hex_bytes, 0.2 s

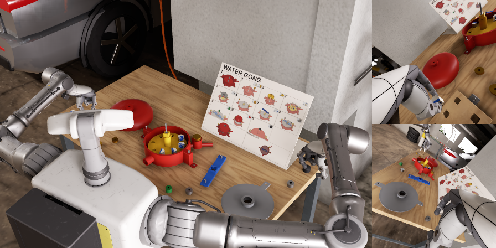R 379 1098 1114, 0 100 0, -58 0 81, 24, tips 15 23 122, 17 78 124, 7 47 80, -11 44 72. L -460 1185 1607, 0 100 1, -83 0 -55, 5, tips 16 -34 134, 18 -62 135, 7 -47 73, -11 -45 64. Base. Camera 1273, -2 62 78, 100 3 0

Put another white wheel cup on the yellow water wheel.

800800800800800800C52800800800800800800800800800800800800A3070E7897EE804AC6FFF800800800800800800800800800800800800800800800
